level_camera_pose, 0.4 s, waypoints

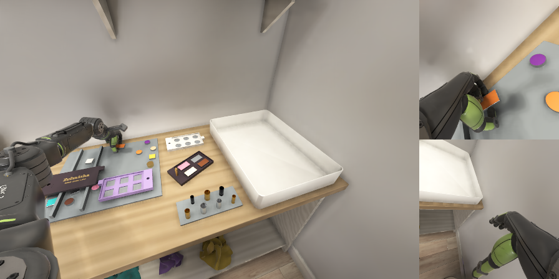R 418 303 126, 0 100 0, 39 0 92, 96, tips 15 -12 123, 21 106 124, 4 106 125, -13 107 122, -28 104 102. L -442 541 635, -1 100 0, 15 0 -99, 17, tips 17 -24 106, 17 -69 108, 6 -44 74, -10 -40 66, -22 -39 60. Base. Camera 545, 0 61 79, 100 0 0
R605576281500600500539500592096t500500500i500500500m500500500r500500500l500500500 L389635409499600500515500401017t500500500i500500500m500500500r500500500l500500500 B500500500

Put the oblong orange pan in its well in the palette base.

R604576281500600500539500592096 L389636409499600499515499401012t501496500i501506500l501500500
